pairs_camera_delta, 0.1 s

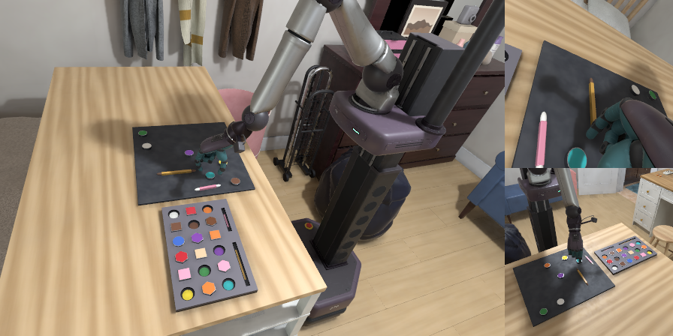R -134 5 975, -14 76 64, -99 -17 -2, 30, tips 15 16 125, 15 78 125, 6 44 74, -10 40 66, -22 39 59. Base. Camera 1591, 14 -75 -64

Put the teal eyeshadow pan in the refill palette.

position x=+1 y=-1 z=+2 rotation rx=+0.3 ry=-0.2 rz=-0.5 grip=+1 thumb thumb_x=+0 thumb_y=-1 thumb_z=-1 index index_x=+0 index_y=+0 index_z=+0 middle middle_x=+0 middle_y=+0 middle_z=+0 ring ring_x=+0 ring_y=+0 ring_z=+0 little little_x=+0 little_y=+0 little_z=+0 | base forward=+0 left=+0 turn_left=+0.0
